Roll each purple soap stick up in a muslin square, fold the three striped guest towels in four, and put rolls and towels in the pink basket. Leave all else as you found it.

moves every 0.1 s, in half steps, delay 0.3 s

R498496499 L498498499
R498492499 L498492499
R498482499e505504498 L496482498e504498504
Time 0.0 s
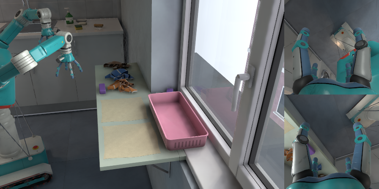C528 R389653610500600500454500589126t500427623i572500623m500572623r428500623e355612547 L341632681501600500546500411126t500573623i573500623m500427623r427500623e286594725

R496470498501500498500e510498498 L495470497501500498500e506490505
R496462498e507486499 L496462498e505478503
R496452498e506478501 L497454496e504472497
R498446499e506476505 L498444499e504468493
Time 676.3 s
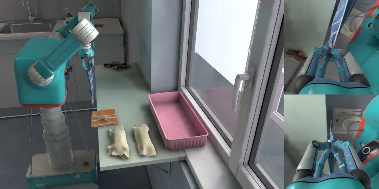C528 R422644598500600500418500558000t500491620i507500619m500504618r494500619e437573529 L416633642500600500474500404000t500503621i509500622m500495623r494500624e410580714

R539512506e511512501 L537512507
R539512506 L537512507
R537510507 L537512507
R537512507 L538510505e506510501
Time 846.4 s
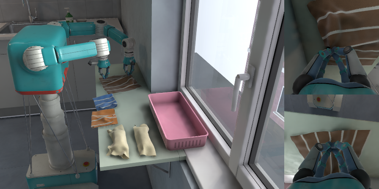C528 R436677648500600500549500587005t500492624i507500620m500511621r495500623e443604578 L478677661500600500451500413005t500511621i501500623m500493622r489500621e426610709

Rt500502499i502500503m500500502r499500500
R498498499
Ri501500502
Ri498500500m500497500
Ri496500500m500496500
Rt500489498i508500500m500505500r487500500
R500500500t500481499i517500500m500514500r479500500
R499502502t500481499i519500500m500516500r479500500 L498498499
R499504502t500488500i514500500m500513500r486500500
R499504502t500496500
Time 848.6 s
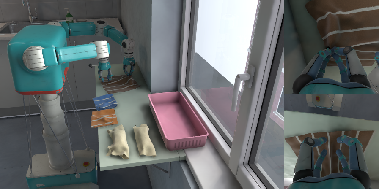C528 R436682649500600500549500587039t500474623i527500623m500526623r474500623e442608579 L477678660500600500451500413005t500511621i501500623m500493622r489500621e425610709

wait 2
R500502500 L496498498
R500510500 L496500498
R497516501 L496502500
R497518501 L496502500
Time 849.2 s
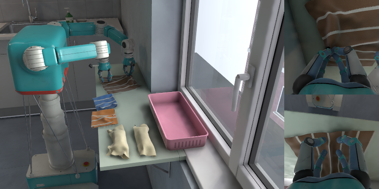C528 R437682649500600500549500587039t500474623i527500623m500526623r474500623e442608579 L477678660500600500451500413005t500511621i501500623m500493622r489500621e425610709

R498520499 L496502500
R498520499 L494502499
R500516500
R500510500 L497500501
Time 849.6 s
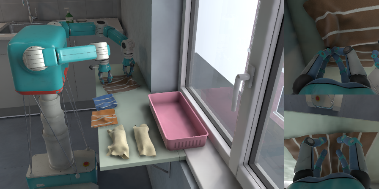C528 R436686649500600500549500587039t500474623i527500623m500526623r474500623e441611580 L477679660500600500451500413005t500511621i501500623m500493622r489500621e425611710

R498504499 L498500499
Ri500500501
hold
hold
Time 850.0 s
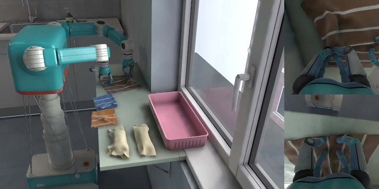C528 R437689649500600500549500587039t500474623i526500623m500526623r474500623e441612580 L476680660500600500451500413005t500511621i501500623m500493622r489500621e425611710

Rt500505500i496500500m500496500r505500500 L498496499
L496496500
Rt500505500i496500500m500496500 L496496500
Rt500505500i496500500m500496500r505500500 L496498500
Rt500504500i496500500m500496500r505500500 L495498497
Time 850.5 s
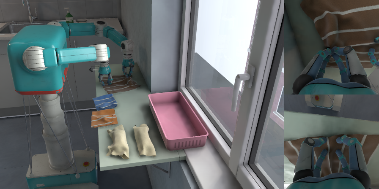C528 R437689649500600500549500587033t500477623i524500623m500524623r476500623e441612580 L476680660500600500451500413005t500511621i501500623m500493622r489500621e425611710

Rt500504500m500496500 L495498497
Rt500504500i496500500m500496500r505500500 L494498499
Rt500504500m500496500r504500500 L494496499
Rt500504501i497500501m500496501r504500501 L494496499
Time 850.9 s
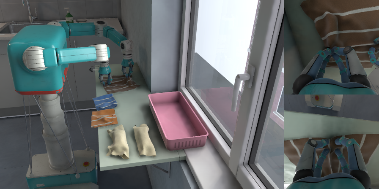C528 R437689649500600500549500587024t500482623i520500622m500520623r482500623e441612580 L475680660500600500451500413005t500511621i501500623m500493622r489500621e425611710

Rt500504501i497500501m500496501r504500501
Rt500504500i496500500m500496500r504500500 L496498500
Rt500505500i495500500m500494500r506500500
Rt500506500i495500500m500494500r506500500 L498498499
